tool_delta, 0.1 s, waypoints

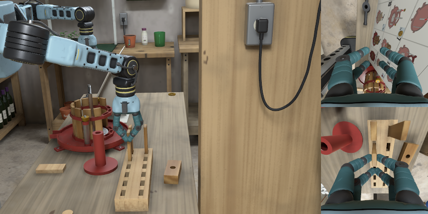R -114 464 1068, 0 100 1, 100 0 -2, 4, tips 19 -11 130, 19 10 130, -19 6 131, -19 -4 131. L -336 365 1670, 0 100 0, 99 0 17, 21, tips 18 19 131, 19 -18 131, -19 -19 131, -19 19 131. Base. Camera 596, -1 33 94, 100 3 0

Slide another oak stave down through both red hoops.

R500500449500500500496t500513494i500480490m500479489r500521488 L501500500500500499499t500500500i500500500m500500500r500501500 B500500500
